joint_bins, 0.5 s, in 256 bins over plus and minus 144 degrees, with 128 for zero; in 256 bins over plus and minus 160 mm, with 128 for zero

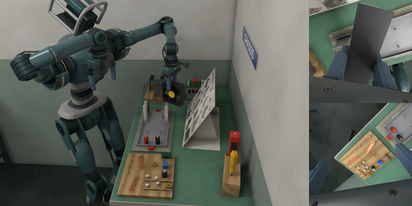R joints 127 42 -92 118 -55 97 -103, 325 -136 399, 0 0 -100, 0 100 0, 110. L joints 113 60 -112 116 -81 83 -127, 404 261 231, 0 0 -100, 0 -100 0, 38. Torso joints 452. Base. Camera 1258 -922 995, -55 66 -51, 79 62 -4

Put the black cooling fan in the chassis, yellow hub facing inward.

128 128 128 128 128 128 128 255 128 128 128 128 128 128 128 0 128 143 69 140
